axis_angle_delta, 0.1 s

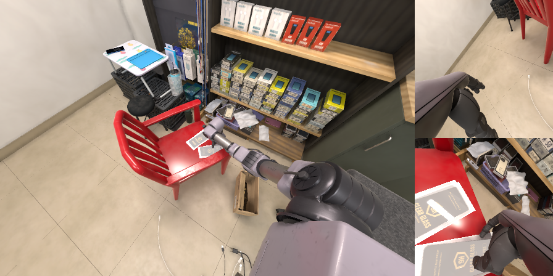R 434 -474 338, -14 51 -85, 4 -85 -52, 25, tips 15 19 124, 23 73 126, 5 44 74, -11 40 66, -27 38 60. L 320 330 527, -12 19 -97, -99 4 13, 96, tips 15 12 123, 26 -105 124, 5 -106 125, -16 -106 122, -40 -102 103. Base. Head -54 59. Camera 200 -56 1208, 30 -42 -85, -81 -58 0

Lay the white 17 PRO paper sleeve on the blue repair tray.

right position: -0.7 -1.0 -0.1; rotation: 0.10 -0.13 0.99 3.0; gripper: 2.8; thumb: 0.0 0.0 0.0; index: 0.0 0.7 0.0; middle: 0.0 0.0 0.0; ring: 0.0 0.0 0.0; little: 0.0 0.0 -0.1
left position: -0.1 0.0 0.0
base: 0.0 0.0 0.0
